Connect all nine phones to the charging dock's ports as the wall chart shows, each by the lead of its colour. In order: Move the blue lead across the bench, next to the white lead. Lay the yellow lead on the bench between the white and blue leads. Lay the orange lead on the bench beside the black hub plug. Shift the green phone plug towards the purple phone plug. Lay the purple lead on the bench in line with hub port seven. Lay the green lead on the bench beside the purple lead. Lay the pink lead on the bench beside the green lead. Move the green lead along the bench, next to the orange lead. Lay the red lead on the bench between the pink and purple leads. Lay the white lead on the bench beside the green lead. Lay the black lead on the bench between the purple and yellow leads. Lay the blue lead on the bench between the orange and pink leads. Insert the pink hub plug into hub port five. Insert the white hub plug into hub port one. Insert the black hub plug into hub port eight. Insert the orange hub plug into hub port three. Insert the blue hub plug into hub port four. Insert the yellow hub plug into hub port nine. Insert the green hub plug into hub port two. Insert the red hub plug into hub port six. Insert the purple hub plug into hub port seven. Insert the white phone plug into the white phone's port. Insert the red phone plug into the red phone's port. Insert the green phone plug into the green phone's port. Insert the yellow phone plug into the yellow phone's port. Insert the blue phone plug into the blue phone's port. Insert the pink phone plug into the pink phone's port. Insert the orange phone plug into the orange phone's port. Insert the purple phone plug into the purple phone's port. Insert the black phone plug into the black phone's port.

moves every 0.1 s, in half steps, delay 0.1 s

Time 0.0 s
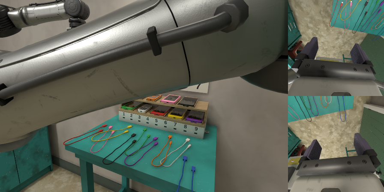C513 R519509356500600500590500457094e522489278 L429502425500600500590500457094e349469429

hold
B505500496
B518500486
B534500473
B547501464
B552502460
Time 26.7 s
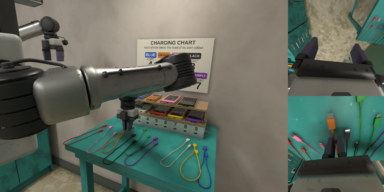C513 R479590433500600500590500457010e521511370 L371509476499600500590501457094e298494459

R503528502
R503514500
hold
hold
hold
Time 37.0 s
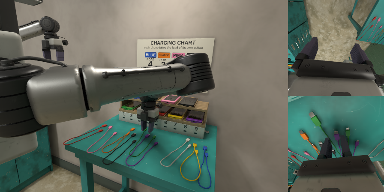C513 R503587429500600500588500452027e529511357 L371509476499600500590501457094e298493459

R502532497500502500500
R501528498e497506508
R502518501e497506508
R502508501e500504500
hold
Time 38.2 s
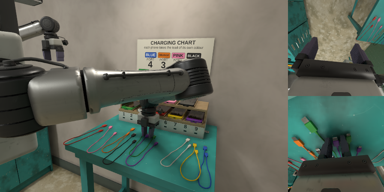C513 R504594429500600500587500451021e528514358 L371509476499600500590501457094e298493459

hold
hold
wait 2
R500490500
R503478500
R512462497500508500500
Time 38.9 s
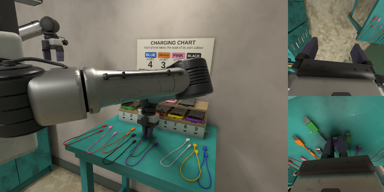C513 R504593429500600500587500451015e528514358 L371509476499600500590501457094e298493459

R523454493500516500500
R543462490500524500500
R561482486500530500500e511488473
R568502484500532500500
R565516484500530500500
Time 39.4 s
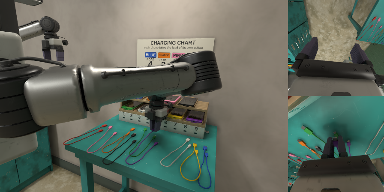C513 R515585426500600500576500435015e531510352 L371509476499600500590501457094e298493459

R543534487500520500500
R519540495
R506536499500502500500
R502524501
hold
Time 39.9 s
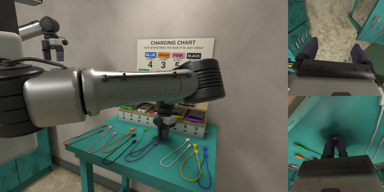C513 R522593424500600500568500427015e532514350 L371509476499600500590501457094e298493459

hold
R500500500
hold
R500500500500500500510
R500500500500500500509
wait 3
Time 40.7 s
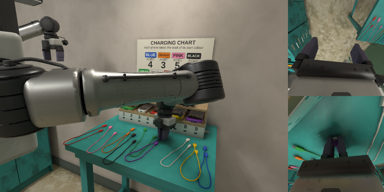C513 R523594424500600500568500427016e532515350 L371509476499600500590501457094e298493459

hold
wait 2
R500492500
R498482499500498500503
R491472488500494500500
R482468474500488500500e506472479
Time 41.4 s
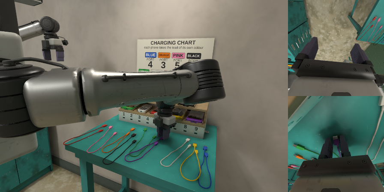C513 R522592424500600500568500427024e532514349 L371509476499600500590501457094e298493459

R474476462500486500500e509476469
R472488458500486500500e509488469
R476498466500490500500
R483500479
R493500492
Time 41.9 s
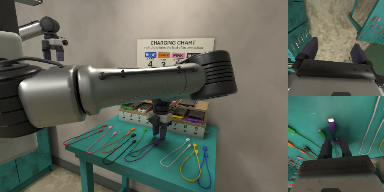C513 R516587416500600500576500435027e534510342 L371509476499600500590501457094e298494459

hold
hold
hold
R498500499
hold
hold
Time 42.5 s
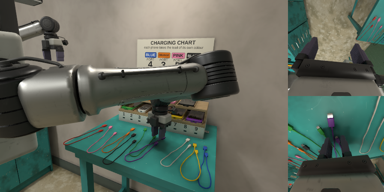C513 R515587414500600500576500435027e535510341 L371509476499600500590501457094e298493459

hold
R500506500
R500516500
R498528499
R498534499
R500530497
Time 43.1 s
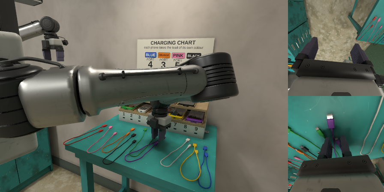C513 R515590414500600500576500435027e535512342 L371509476499600500590501457094e298493459

R500520500
R500510500
hold
hold
R500500500500500500486
hold
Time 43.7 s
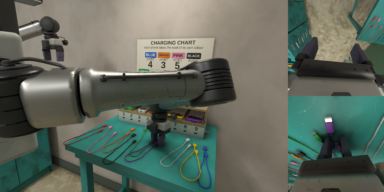C513 R515595414500600500576500435027e535514343 L371509476499600500590501457094e298493459

hold
hold
hold
hold
hold
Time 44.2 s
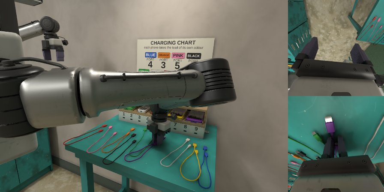C513 R515595414500600500576500435014e534514343 L371509476499600500590501457094e298493459

hold
R500488500
R498472499
R495448494e502468484
R490430487e503460477
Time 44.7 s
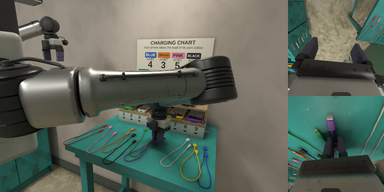C513 R515591414500600500576500435014e535513342 L371509476499600500590501457094e298493459

R485412481500498500500e502456471
R481404475498496499500e501452466
R481398473500492500500e499452462
R486400469499488502500e499456459
R506410462499486502500
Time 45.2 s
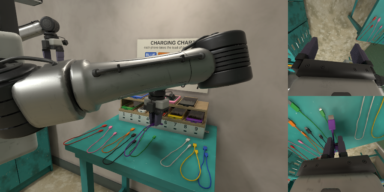C513 R511567408500600501579500438014e535501334 L371509476499600500590501457094e298493459

R528426456500486500500
R555476464498486499500
R567526481497486500500
R558568507499488502500
R542588527500488500500e504532531
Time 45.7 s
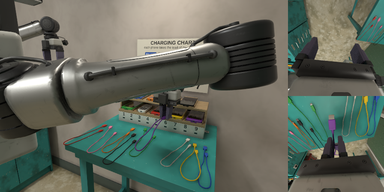C513 R522560400500600500586500449014e536499321 L371509476499600500590501457094e298493459

R529596538e501530548
R522596540
R519590537
R517582533
R512564524
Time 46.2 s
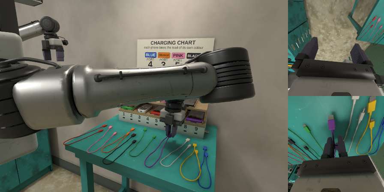C513 R529584409500600499588500452014e536509332 L371509476499600500590501457094e298494459

R505548514
R502532507
R502524501e498504509
R500512500
R499504502
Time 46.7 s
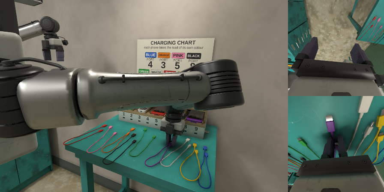C513 R530594412500600500588500452014e536515338 L371509476499600500590501457094e298493459

hold
hold
R500500500500500500510
hold
hold
hold
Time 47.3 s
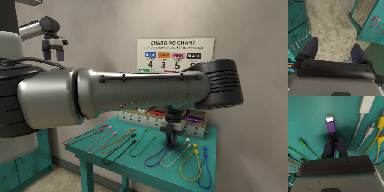C513 R530595412500600500588500452016e536514338 L371509476499600500590501457094e298493459

hold
hold
R500486500500500500540
R498472503500500500540
R482454514500498500540
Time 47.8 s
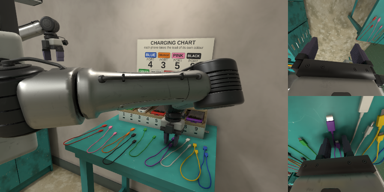C513 R530593412500600500588500452038e536514338 L371509476499600500590501457094e298493459

R461448528500496500540
R437462550500496500533
R420484562500496500500e479486567
R415504561500496500500e473494578
R426510554500496500500
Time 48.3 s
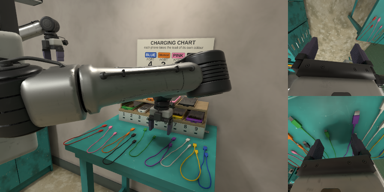C513 R516584423500600500589500455083e533510346 L371509476499600500590501457094e298493459

R448516535
R469514521
R487508510
hold
hold
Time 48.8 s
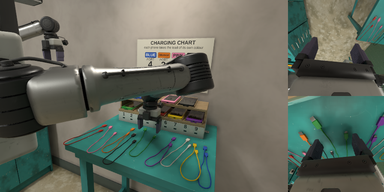C513 R506587430500600500590500456084e528511358 L371509476499600500590501457094e298493459

hold
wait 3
R500508500
R500516500
R500528500
R499536502
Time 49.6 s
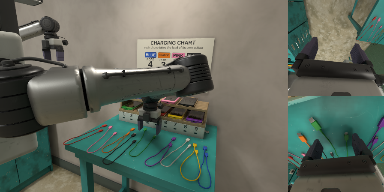C513 R506589430500600500590500456084e528512358 L371509476499600500590501457094e298493459

R499532502
R500520500
R503510500
hold
hold
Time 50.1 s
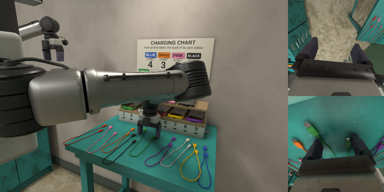C513 R506595430500600500590500456084e528516359 L371509476499600500590501457094e298493459

R500500500500502500460
R500500500500502500460
R500500500500500500460
hold
R500502500500500500460
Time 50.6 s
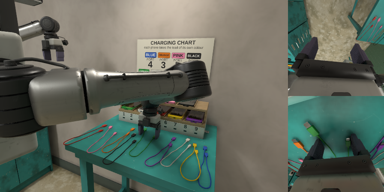C513 R506595430500600500590500456073e528516359 L371509476499600500590501457094e298493459

R500502500500500500460
R500500500500500500460
R498500499500500500462
hold
hold
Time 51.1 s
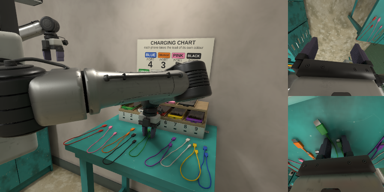C513 R506595430500600500590500456027e528516359 L371509476499600500590501457094e298493459

hold
hold
hold
hold
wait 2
R500488500
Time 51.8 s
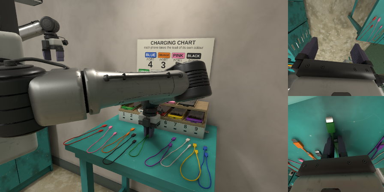C513 R506595430500600500590500456014e528516359 L371509476499600500590501457094e298493459

R498472499e501476496
R496446492
R494426485
R490410477
R486402469e508446463
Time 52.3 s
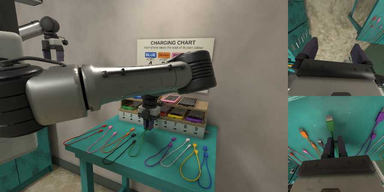C513 R505582428500600500590500456014e529509356 L371509476499600500590501457094e298493459

R485398463e507442458
R490402457e506446452
R501414443499502502500
R512432429
R528472421
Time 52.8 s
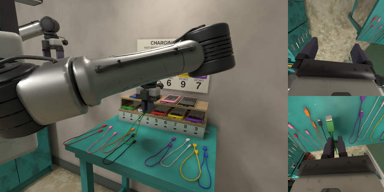C513 R503558416500600501589500455014e532496343 L371509476499600500590501457094e298493459

R540518428498502499500
R541562463
R533588503e507536508
R527598531e501538538
R524596541e498540549
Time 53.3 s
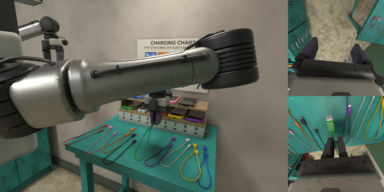C513 R512569406500600500589500454014e536501330 L371509476499600500590501457094e298493459

R521594539e496542548
R517586533
R512568524
R506548515
R504534505
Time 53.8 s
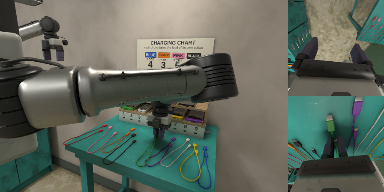C513 R516590415500600499589500454014e535511342 L371509476499600500590501457094e298494459

R503524502
R502514501
hold
hold
hold
R500500500500500500510
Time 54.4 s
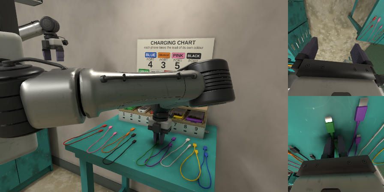C513 R517595415500600500589500454014e534515343 L371509476499600500590501457094e298494459

hold
hold
hold
hold
hold
R500488500500500500540
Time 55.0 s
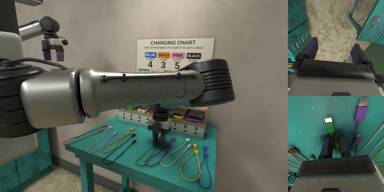C513 R517595415500600500589500454024e534515343 L371509476499600500590501457094e298494459

R497474500500500500540
R481456505500500500537
R460446512500498500500e494466511
R432460523500496500500e487472533
R410482532500494500500e479486557
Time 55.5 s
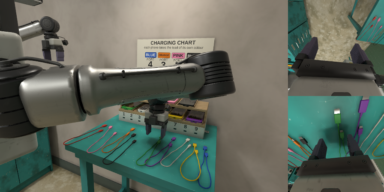C513 R511585417500600500589500455064e534510344 L371509476499600500590501457094e298493459

R398496535500492500500e475496566
R396498537502492501500e470496568
R398500535500494503500e465498572
R400500535499494502500e461500574
R399502533500494500500e457504573
